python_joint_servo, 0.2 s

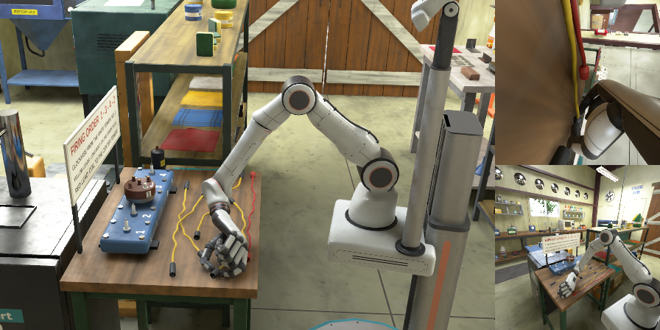R joints -11 42 107 40 89 117, 501 339 8, 26 80 -53, -95 31 0, 12, tips 24 43 155, 25 91 156, 9 62 105, -14 57 94, -30 55 85. Torso joints 529. Base. Camera 121 1640 1007, 20 -88 -43, -97 -23 2
arm.servo_j([-0.199, 0.726, 1.866, 0.705, 1.550, 2.033])
arm.gripper.move(0.012)
arm.move_thumb(0.024, 0.043, 0.155)
arm.move_index(0.025, 0.091, 0.156)
arm.move_middle(0.009, 0.062, 0.105)
arm.move_ring(-0.014, 0.057, 0.094)
arm.move_little(-0.030, 0.055, 0.085)
torso.move(0.529)
base.move(0.000, 0.000, 0.000)

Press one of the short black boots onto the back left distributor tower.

arm.servo_j([-0.201, 0.727, 1.862, 0.706, 1.550, 2.036])
arm.gripper.move(0.006)
arm.move_thumb(0.024, 0.047, 0.155)
arm.move_index(0.025, 0.086, 0.156)
arm.move_middle(0.009, 0.062, 0.106)
arm.move_little(-0.030, 0.056, 0.084)
